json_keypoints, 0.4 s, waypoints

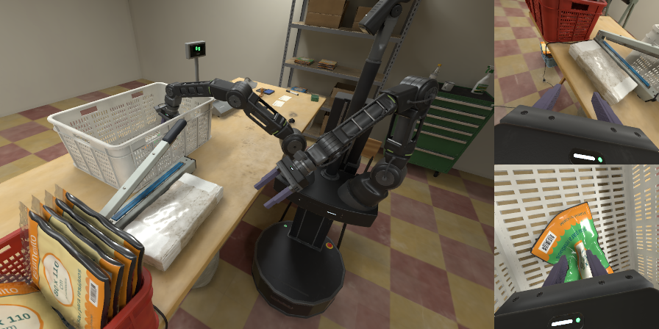R 166 -858 75, 5 -30 -95, 1 -95 30, 44. L 427 -176 183, 52 -53 -67, -64 -76 10, 72. Camera 958 -8 712, -73 -33 -59, -46 88 8
{"right": {"points": [160.4, -821.3, 189.0, 165.8, -827.1, 65.1, 166.7, -888.1, 84.5]}, "left": {"points": [364.4, -112.4, 263.4, 397.3, -211.0, 187.9, 456.3, -141.6, 178.4]}}

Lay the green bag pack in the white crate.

{"right": {"points": [160.0, -817.3, 330.7, 166.5, -831.6, 207.5, 167.2, -891.2, 231.2]}, "left": {"points": [364.5, -112.5, 263.4, 397.3, -211.1, 187.9, 456.3, -141.7, 178.4]}}
